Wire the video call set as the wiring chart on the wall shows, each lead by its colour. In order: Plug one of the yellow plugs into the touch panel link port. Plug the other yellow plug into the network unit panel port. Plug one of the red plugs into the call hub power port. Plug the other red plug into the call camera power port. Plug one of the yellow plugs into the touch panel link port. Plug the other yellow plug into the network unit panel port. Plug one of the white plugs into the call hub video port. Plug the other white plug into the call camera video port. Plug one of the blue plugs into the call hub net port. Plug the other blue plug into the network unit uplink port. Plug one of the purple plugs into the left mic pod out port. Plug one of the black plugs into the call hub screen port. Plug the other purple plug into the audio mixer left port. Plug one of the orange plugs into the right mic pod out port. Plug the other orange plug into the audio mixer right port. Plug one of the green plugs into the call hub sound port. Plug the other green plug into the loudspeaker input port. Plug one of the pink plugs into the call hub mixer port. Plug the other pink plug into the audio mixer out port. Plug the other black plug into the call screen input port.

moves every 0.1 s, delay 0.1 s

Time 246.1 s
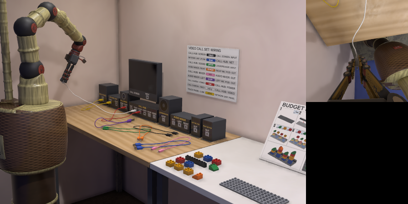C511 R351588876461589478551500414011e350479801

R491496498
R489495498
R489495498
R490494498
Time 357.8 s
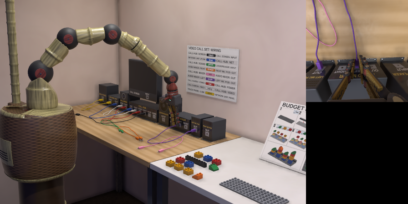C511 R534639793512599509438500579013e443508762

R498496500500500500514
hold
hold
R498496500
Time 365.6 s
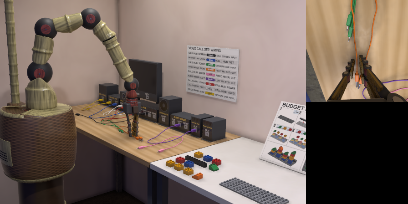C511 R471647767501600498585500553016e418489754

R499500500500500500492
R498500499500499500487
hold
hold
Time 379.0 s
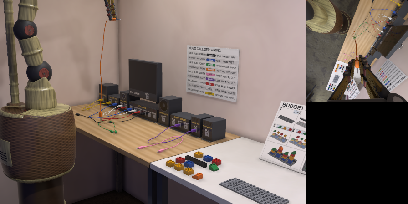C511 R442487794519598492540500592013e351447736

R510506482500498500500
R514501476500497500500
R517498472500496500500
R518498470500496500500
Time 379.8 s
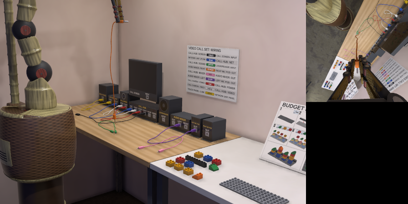C511 R454489775518598494532499595013e350447736

R518498469499496500500
R518499470499496499500
R518499471499497499500
R517500472499497499500
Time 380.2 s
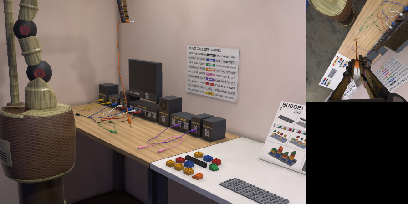C511 R463489763519598496526500597013e353447737

R516510473499496500500
R514522475499496500500
R510529481
R507530488500499499500
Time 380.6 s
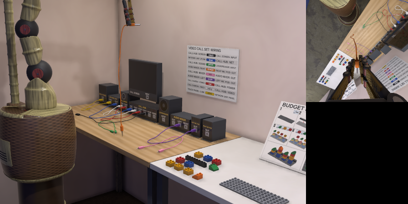C511 R471496750519598496520500598013e357447738

R511530493500498499500
R519530495
R530537493499497500500
R537544491500496500500
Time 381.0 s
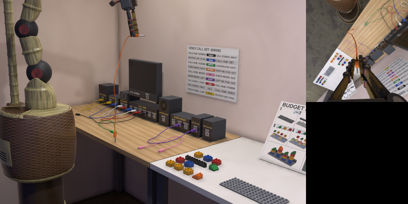C511 R477508747519598497518500598013e361448738

R540548490500496500500
R539549490500496499500
R538550491500495499500
R537551491500494499500
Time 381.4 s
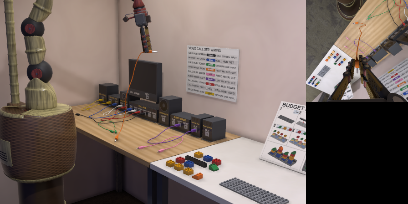C511 R494530744518598498512500599013e378452739

R537553491500493498500
R536556492500491498500
R534557492500488498500
R533559492500487499500
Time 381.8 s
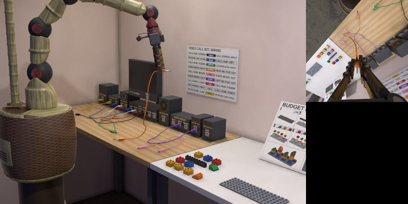C511 R512554740518598500501500600013e398459738

R532560492499485499500
R531562493499483498500
R530563493500482498500
R530562493500482498500
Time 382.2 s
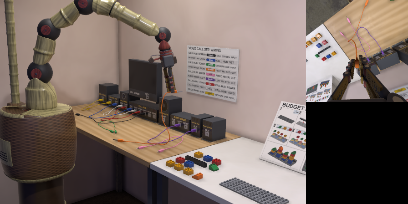C511 R527581737517598504478500598013e418472736

R530562493500482499500
R530563493500482499500
R530563493500482498500
R529561496500484498500
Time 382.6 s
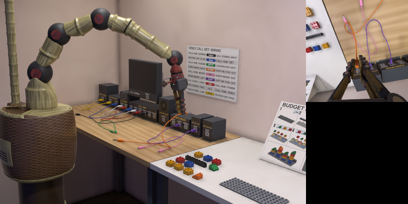C511 R540609734515599509453499588013e437492733

R527553503500489498500
R524544510500494498500
R520529514
R516517515
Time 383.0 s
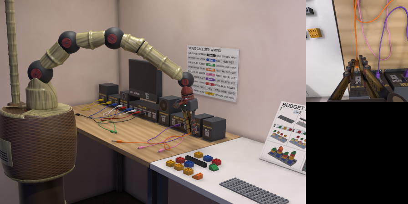C511 R553634734513598512438499579013e452514731

R513505512
R510499509
R506497506
R502498503
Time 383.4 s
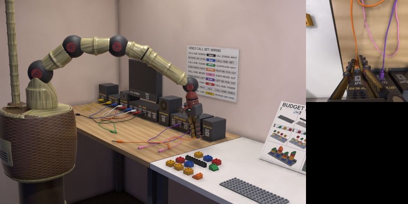C511 R559639740514598512438500578013e456522734

hold
hold
hold
hold
hold
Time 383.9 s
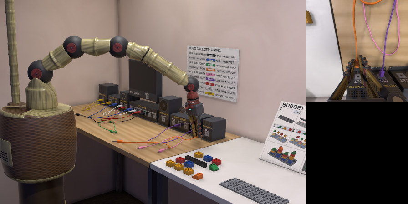C511 R560639740515598512438500578013e456523734

R498497501
R497497501
R497497501
hold
hold
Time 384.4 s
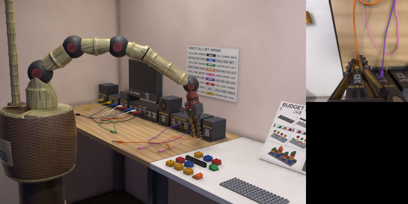C511 R560639741515598512438500578013e456522735

hold
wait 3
R505496505500500502500
R511495510499499504500
R512497511
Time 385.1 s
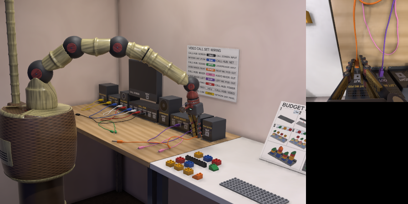C511 R561638741513598512438499578013e457524735

R508499508
R503497504
hold
hold
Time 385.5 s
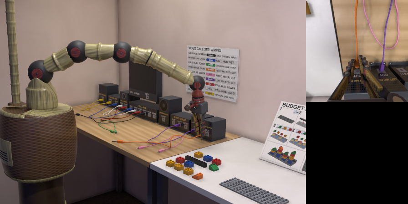C511 R565638745510599511437498578013e460530737

hold
R502497503
R505497506
R508497508
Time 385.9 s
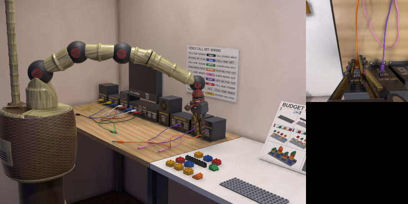C511 R566638745510599510437498578013e460531737

R509498509
R509498509
R511498510
hold
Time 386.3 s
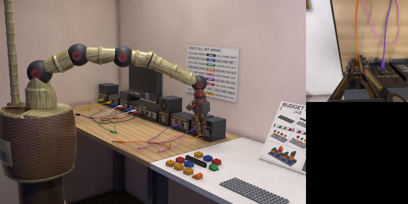C511 R568638747510599511437498578013e462535738

hold
R499497501
R496497499
R495497498
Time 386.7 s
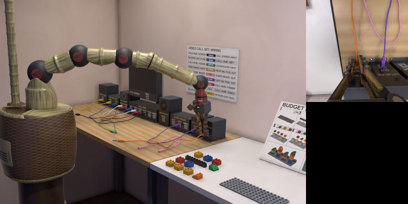C511 R569639748510599510437498578013e462537739

hold
hold
hold
hold
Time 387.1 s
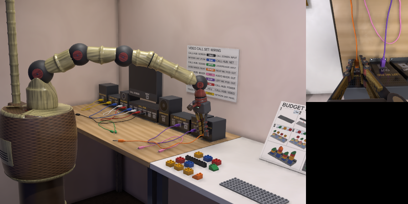C511 R569639748511599511437499578013e462534739

hold
R497496500
R498497500500500500514
hold
R498497500
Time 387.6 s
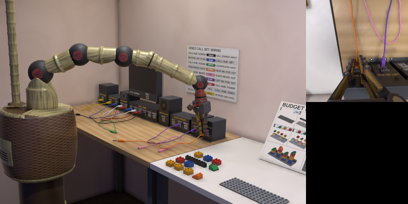C511 R569639748511599510437499578013e462535739

hold
hold
hold
R498496499
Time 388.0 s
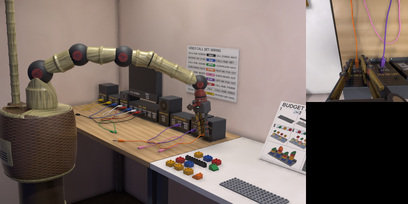C511 R569638748511599511437499578027e462535739

R494484497
R489469495500499500500
R483455494500495500500
R475453495500489500500
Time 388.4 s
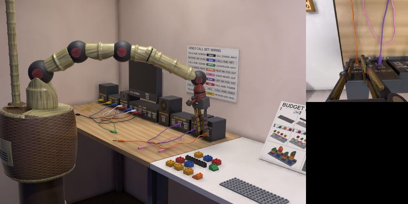C511 R567630747511599511436499577027e460528738

R463462497500479500500
R452475498500471501500
R446488498500466501500
R445496498500465500500
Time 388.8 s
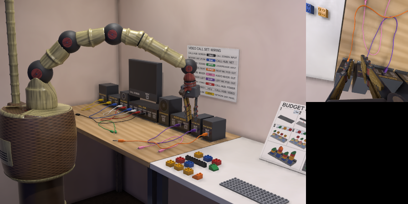C511 R550616745508599514414500551027e450507736

R443500498500465501500
R443499499500464501500
R443499499500464501500
R443499499500464501500
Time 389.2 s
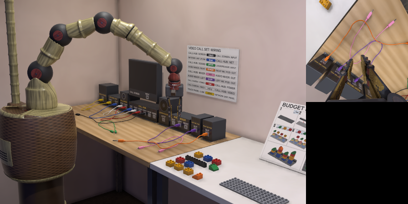C511 R526616744501599517400501500027e438493735

R443499499500464502500
R447499499500467502500
R467499499500479501500
R488499500
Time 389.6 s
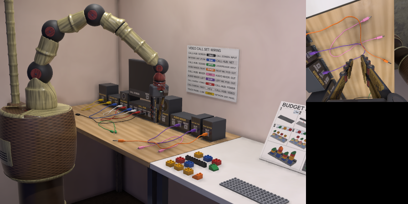C511 R504616743492599515412500453027e427484735

hold
hold
hold
hold
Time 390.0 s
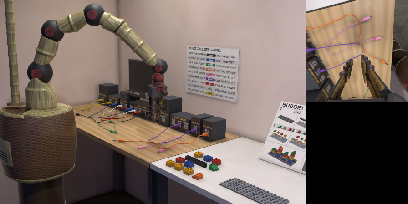C511 R503616743491598515413500451027e426483735

R492497500500497500500
R473498500500484500500
R453499499500471500500
R444498499500466500500
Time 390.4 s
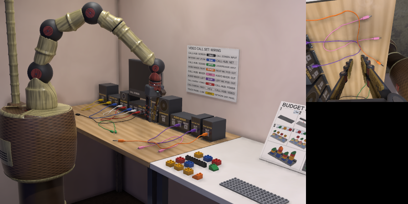C511 R496616743489598514422500437027e424482735

R444501499500465501500
R447513499500466501500
R452526500500470501500
R462534500500476501500
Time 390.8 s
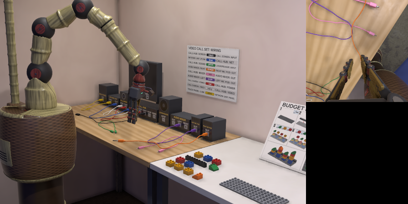C511 R472620742484598507463500407027e413475737

R473534500500483501500
R483524500500490501500
R490513500500495500500
R493508500499497500500
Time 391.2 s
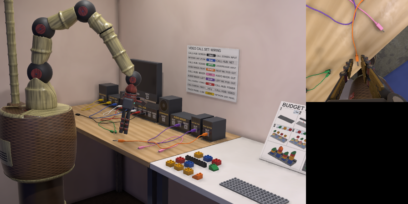C511 R462633742481598503485500401027e415480738

R493506500499498500500
R496503501
Re476523500
R499499500
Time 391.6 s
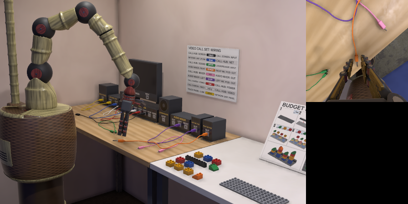C511 R460636742481598502488499401027e415481739

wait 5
R499499499
hold
hold
R499498500500500500497
